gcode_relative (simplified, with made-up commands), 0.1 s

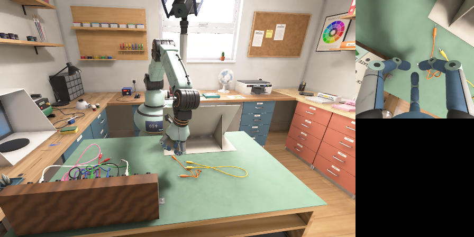R 549 76 949, -22 -16 -96, 0 99 -17, 20, tips 0 -18 132, 16 9 132, -15 9 133. Base. Camera 1140 12 1339, -92 13 -38, 13 99 1

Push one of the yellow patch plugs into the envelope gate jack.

G91 G1 X-5.3 Y12.8 Z-3.6 A0.3 B2.1 C9.4 S20.2
